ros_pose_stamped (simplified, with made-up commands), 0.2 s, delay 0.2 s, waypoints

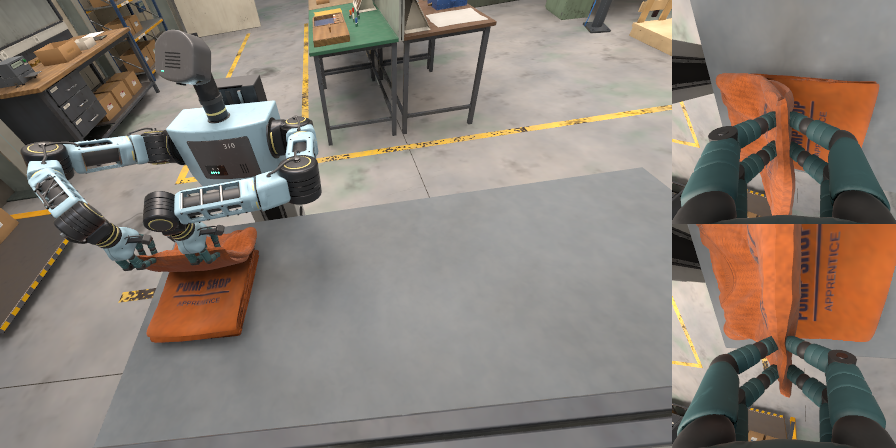R 415 -178 1016, -28 -2 -96, 96 6 -28, 1, tips 18 -11 129, 19 7 128, -19 8 129, -19 -11 130. L 398 7 1017, -28 -3 -96, 96 10 -28, 3, tips 19 9 128, 19 -10 129, -19 -10 129, -19 9 128. Base. Camera 905 479 1635, -69 -15 -71, -8 99 -13
right_pose: {position: {x: 0.4154, y: -0.1781, z: 1.0164}, orientation: {x: -0.678, y: -0.721, z: 0.104, w: 0.095}}
right_gripper: {position: 0.0013}
right_thumb: {thumb_x: 0.0180, thumb_y: -0.0107, thumb_z: 0.1290}
right_index: {index_x: 0.0186, index_y: 0.0068, index_z: 0.1278}
right_middle: {middle_x: -0.0186, middle_y: 0.0083, middle_z: 0.1289}
right_ring: {ring_x: -0.0186, ring_y: -0.0107, ring_z: 0.1297}
left_pose: {position: {x: 0.3985, y: 0.0067, z: 1.0168}, orientation: {x: -0.661, y: -0.737, z: 0.103, w: 0.094}}
left_gripper: {position: 0.0031}
left_thumb: {thumb_x: 0.0190, thumb_y: 0.0089, thumb_z: 0.1281}
left_index: {index_x: 0.0186, index_y: -0.0104, index_z: 0.1290}
left_middle: {middle_x: -0.0186, middle_y: -0.0102, middle_z: 0.1290}
left_ring: {ring_x: -0.0186, ring_y: 0.0088, ring_z: 0.1279}
base: {forward: 0.0000, left: 0.0000, turn_left: 0.000}

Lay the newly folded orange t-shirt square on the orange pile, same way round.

right_pose: {position: {x: 0.4404, y: -0.1764, z: 0.9884}, orientation: {x: -0.677, y: -0.721, z: 0.111, w: 0.102}}
right_gripper: {position: 0.0000}
right_thumb: {thumb_x: 0.0184, thumb_y: 0.0075, thumb_z: 0.1196}
right_index: {index_x: 0.0186, index_y: -0.0189, index_z: 0.1115}
right_middle: {middle_x: -0.0186, middle_y: -0.0197, middle_z: 0.1106}
right_ring: {ring_x: -0.0186, ring_y: 0.0204, ring_z: 0.1096}
left_pose: {position: {x: 0.4231, y: 0.0093, z: 0.9884}, orientation: {x: -0.661, y: -0.736, z: 0.105, w: 0.096}}
left_gripper: {position: 0.0000}
left_thumb: {thumb_x: 0.0183, thumb_y: -0.0075, thumb_z: 0.1198}
left_index: {index_x: 0.0186, index_y: 0.0188, index_z: 0.1108}
left_middle: {middle_x: -0.0186, middle_y: 0.0188, middle_z: 0.1107}
left_ring: {ring_x: -0.0186, ring_y: -0.0182, ring_z: 0.1109}
